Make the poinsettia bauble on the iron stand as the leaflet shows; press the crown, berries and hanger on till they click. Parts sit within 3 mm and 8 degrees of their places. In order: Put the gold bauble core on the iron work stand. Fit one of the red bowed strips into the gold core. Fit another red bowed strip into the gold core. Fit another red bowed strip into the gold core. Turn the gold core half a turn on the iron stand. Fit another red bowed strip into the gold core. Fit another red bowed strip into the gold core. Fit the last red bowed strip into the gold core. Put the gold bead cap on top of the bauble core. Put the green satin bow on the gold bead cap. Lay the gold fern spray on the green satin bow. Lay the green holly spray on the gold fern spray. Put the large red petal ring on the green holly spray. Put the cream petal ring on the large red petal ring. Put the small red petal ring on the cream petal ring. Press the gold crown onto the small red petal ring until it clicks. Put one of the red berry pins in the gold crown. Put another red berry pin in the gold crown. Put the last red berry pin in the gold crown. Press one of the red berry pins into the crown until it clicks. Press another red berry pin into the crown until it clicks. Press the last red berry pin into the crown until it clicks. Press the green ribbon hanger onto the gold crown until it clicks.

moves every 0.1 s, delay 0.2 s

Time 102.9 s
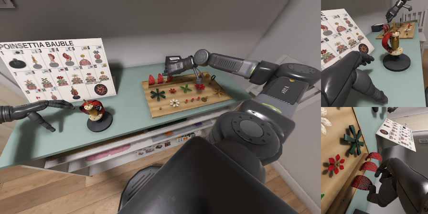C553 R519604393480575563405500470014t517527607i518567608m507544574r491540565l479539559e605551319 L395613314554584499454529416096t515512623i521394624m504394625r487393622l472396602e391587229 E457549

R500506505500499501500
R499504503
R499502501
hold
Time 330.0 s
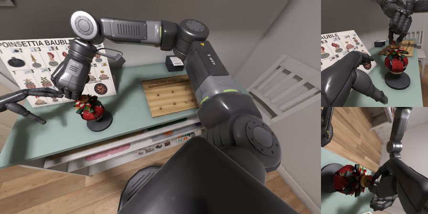C553 R428579319452587507493504400002t515534625i516558626m506544570r490541563l478540557e526538349 L396595314566574508460544420096t515512623i521394624m504394625r487393622l472396602e390585228 E457549

Rt500499500i500501500
Rt500498500i500502500
Rt500498500i500503500
Rt500497500i499503500
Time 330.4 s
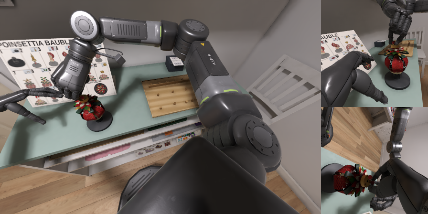C553 R428579319452587507493504400003t515533625i516559626m506544570r490541563l478540557e526538349 L396595314566574508460544420096t515512623i521394624m504394625r487393622l472396602e390585228 E457549

Rt500495500i499507500m500500502r500500501l500500501
Rr500500502l500500502
Ri500504500m500500502
Rm500500502r500500502
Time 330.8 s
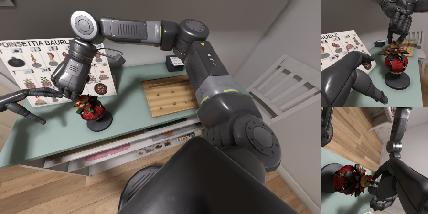C553 R428579319452587507493504400010t515529625i515564626m506544571r490541563l478540557e526538349 L396595314566574508460544420096t515512623i521394624m504394625r487393622l472396602e390585228 E457549

Rm500500502
Rl501499501
R501497499m500500501e499495499
R501493500r500500501
R502485500
R503476501500502500500
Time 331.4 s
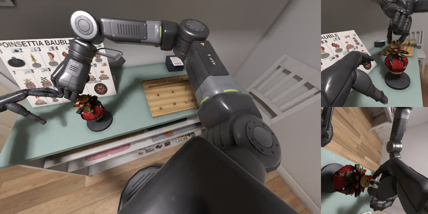C553 R428578319452587507493504400013t515527625i515566626m506543574r490541565l479539559e526538349 L396595314566574508460544420096t515512623i521394624m504394625r487393622l472396602e390585228 E457549

R514473503500504500500
R531476508499507500500
R546485512499509500500e549495502
R554495515499509500500e557500500
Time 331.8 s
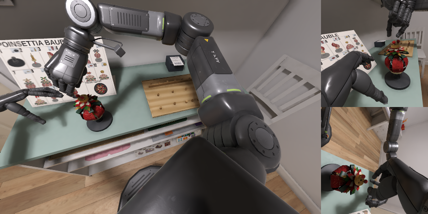C553 R431570320452587509490504401013t515527625i515566626m506543574r490541566l479539560e529534348 L396595314566574508460545420096t515512623i521394624m504394625r487393622l472396602e391585228 E457549

R556504515500507500500e557508498
R555510516499507499500e557516495
R553510516499507499500e557514490
R553512515499506499500
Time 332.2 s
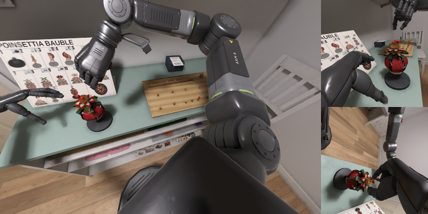C553 R448568325453587513479503402013t515527625i515566626m506543574r490541566l479539560e551535349 L396595314566574508459545420096t515512623i521394624m504394625r487393622l472396602e390585228 E457549

R554513514500506499500
R553515514500506499500
R552516514500506499500
R552517515499506500500
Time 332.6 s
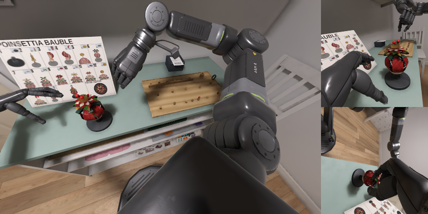C553 R473573332455587517469502405013t515527625i515566626m506543574r490541566l479539560e575541343 L396595314566574508460544420096t515512623i521394624m504394625r487393622l472396602e390585228 E457549

R552517515499506500500
R552517514500506499500
R551517514500506499500
R551518514500506499500e531514465
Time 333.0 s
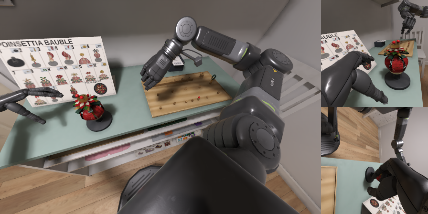C553 R495580339456587520461501408013t515527625i515566626m506543574r490541566l479539560e594550331 L396595314566574508460544420096t515512623i521394624m504394625r487393622l472396602e390585228 E457549

R551519514499506499500e526516465 Le500501500
R551519514499506499500
R551518515500507499500
R552520514500507499500
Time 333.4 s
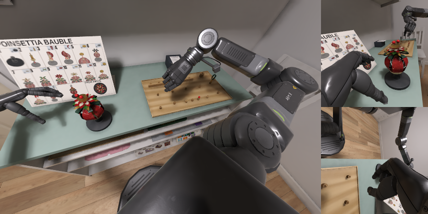C553 R516588345458588523453501412013t515527625i515566626m506543574r490541566l479539560e607556316 L396595314566574508460544420096t515512623i521394624m504394625r487393622l472396602e390584228 E457549

R550520513500506500500
R550520514500506500500e510508477
R550520514500507499500e508508480
R550521515499508499500e506506483
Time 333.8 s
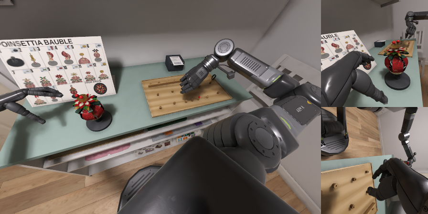C553 R538597352460588527445500417013t515527625i515566626m506543574r490541566l479539560e614559302 L396595314566574508459544420096t515512623i521394624m504394625r487393622l472396602e390584228 E457549

R547521513499508499500
R542519511500507499500
R530516508500506499500
R515514504
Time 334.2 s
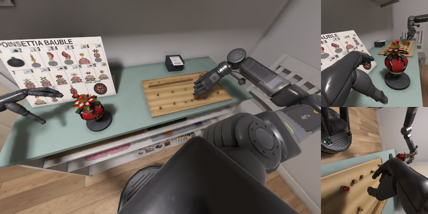C553 R558606358463588529436499423013t515527625i515566626m506543574r490541566l479539560e617562295 L396595314566574508459544420096t515512623i521394624m504394625r487393622l472396602e390585228 E457549

R504510501
hold
hold
R499499499
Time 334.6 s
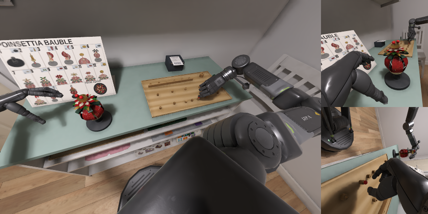C553 R567612361465589531432499426013t515527625i515566626m506543574r490541566l479539560e617563293 L396595314566574508459544420096t515512623i521394624m504394625r487393622l472396602e390584228 E457549

hold
R499501499
R499504499
R499507499
